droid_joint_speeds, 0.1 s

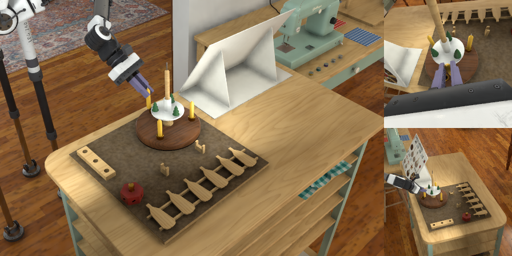R joints -70 104 94 121 130 58 -77, 821 98 133, 77 11 -63, 15 -99 0, 13. Torso joints 650. Base. Camera 1611 -748 947, -45 62 -64, 80 60 2

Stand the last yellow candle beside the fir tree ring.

[-0.15, -0.07, 0.05, 0.03, 0.08, -0.10, 0.07, 1.00, 0.000, 0.000, 0.000, 0.00]
